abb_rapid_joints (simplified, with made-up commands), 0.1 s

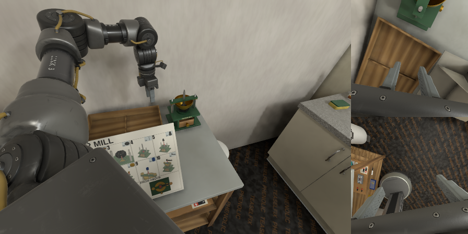R joints 129 42 -126 101 -77 26 143, 517 -365 1165, 0 0 -100, 0 -100 0, 110. L joints 117 62 -126 87 -80 13 92, 486 552 1060, -1 0 -100, -34 -94 0, 38. Torso joints 819. Base. Head 42 44. Camera 112 55 1519, 53 48 -70, 67 -74 0
T_ROB_R: MoveAbsJ [128.9,42.1,-126.0,101.1,-76.8,25.8,143.0], v10, fine, tool0;
T_ROB_R: g_MoveTo 110.0;
T_ROB_L: MoveAbsJ [117.4,62.1,-126.2,86.6,-79.6,13.2,91.7], v10, fine, tool0;
T_ROB_L: g_MoveTo 37.9;
Set_torso [819.3];
Set_base [0.0,0.0,0.0];
Set_head [42.0,44.0];

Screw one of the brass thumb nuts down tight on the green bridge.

T_ROB_R: MoveAbsJ [128.9,42.0,-126.0,101.2,-76.9,25.8,143.2], v400, fine, tool0;
T_ROB_L: MoveAbsJ [117.4,62.4,-126.2,86.8,-79.6,13.1,91.7], v400, fine, tool0;
Set_base [0.0,0.0,6.1];
